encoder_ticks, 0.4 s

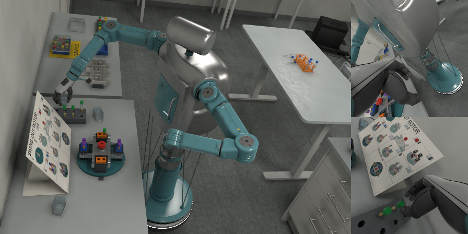R joints 88 53 -105 90 63 -39 38, 564 -280 138, 0 0 -100, 97 25 0, 28, tips 15 25 125, 21 68 126, 4 68 126. L joints 54 89 -63 133 117 -69 -76, 240 275 203, 0 0 -100, 36 93 0, 53, tips 15 -13 124, 21 -81 125, 4 -81 125. Torso joints 404. Base. Camera 894 1137 1329, -46 -61 -64, -87 47 18
3051,2647,852,3077,2766,1609,2485,28,15,25,125,21,68,126,4,68,126,2668,3056,1327,3560,3380,1265,1185,53,15,-13,124,21,-81,125,4,-81,125,404,0,0,2048

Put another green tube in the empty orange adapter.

3027,2636,852,3066,2741,1623,2503,26,15,27,125,21,66,126,4,66,126,2668,3056,1327,3560,3380,1265,1185,53,15,-12,124,22,-81,125,4,-82,125,404,0,0,2048
